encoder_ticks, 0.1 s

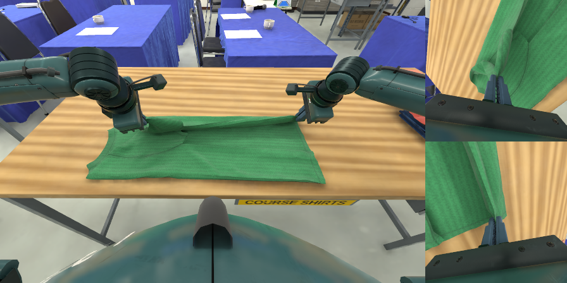R joints 86 58 -90 102 68 -70 -42, 549 -290 858, 43 -1 -90, 90 1 43, 3. L joints 100 52 -96 125 66 -84 0, 464 195 917, 49 7 -87, -84 -24 -49, 4. Torso joints 299. Base. Head 0 48. Camera 108 0 1225, 67 0 -74, 0 -100 0
3025,2710,1026,3211,2821,1254,1566,3,3183,2640,953,3473,2803,1098,2046,4,299,0,0,2048,2048,2595

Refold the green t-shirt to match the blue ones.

3016,2722,1023,3233,2796,1270,1584,2,3164,2647,944,3500,2769,1099,2092,6,299,0,0,2048,2048,2594
